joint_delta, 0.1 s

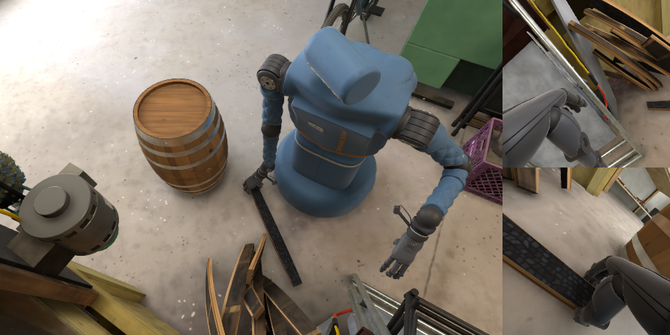R joints 23 2 -20 16 -101 -28 156, 295 -292 24, -10 2 -100, 79 -61 -9, 47, tips 17 17 124, 27 80 125, 6 80 124, -15 79 121. L joints -7 40 24 137 38 -68 16, 473 395 495, 0 0 -100, -100 0 0, 96, tips 17 13 122, 29 -106 123, 6 -107 125, -18 -107 121. Torso joints 13. Camera 937 116 1618, -41 -27 -87, -51 86 -3

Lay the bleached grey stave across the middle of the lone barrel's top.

R505511401502604484493485t502517497i499489499m500495499r500497500 L500500501501501499500500i500500500m500500500
